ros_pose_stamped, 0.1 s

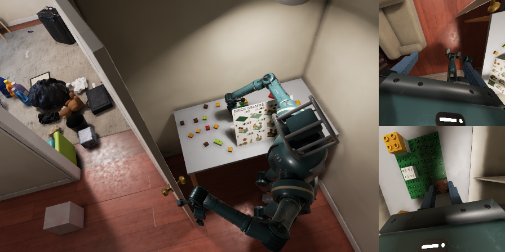R 379 -511 54, -23 -14 -96, -53 85 0, 30. L 431 367 491, 0 0 -100, 0 -100 0, 110. Base. Camera 271 639 1625, 23 -52 -82, -97 -21 -14
right_pose: {position: {x: 0.3787, y: -0.5105, z: 0.0540}, orientation: {x: 0.275, y: -0.952, z: 0.037, w: 0.129}}
right_gripper: {position: 0.0303}
left_pose: {position: {x: 0.4314, y: 0.3672, z: 0.4910}, orientation: {x: -1.000, y: 0.000, z: 0.000, w: 0.000}}
left_gripper: {position: 0.1100}
base: {forward: 0.0000, left: 0.0000, turn_left: 0.000}

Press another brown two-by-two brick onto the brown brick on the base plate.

right_pose: {position: {x: 0.3790, y: -0.5107, z: 0.0511}, orientation: {x: 0.275, y: -0.952, z: 0.037, w: 0.129}}
right_gripper: {position: 0.0001}
left_pose: {position: {x: 0.4313, y: 0.3672, z: 0.4911}, orientation: {x: -1.000, y: 0.000, z: 0.000, w: 0.000}}
base: {forward: -0.0001, left: 0.0001, turn_left: 0.000}
